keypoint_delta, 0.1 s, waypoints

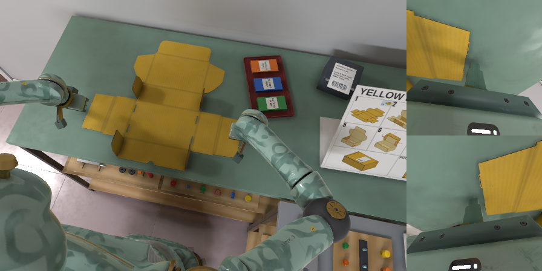R 150 881 376, 10 97 24, -98 5 21, 0. L -434 882 494, 0 97 26, -98 -6 20, 0. Base. Camera 903, 0 92 40, 100 0 0

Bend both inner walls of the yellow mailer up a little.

R480511504500500500500500500 L520510496499500500499501500 B500500500
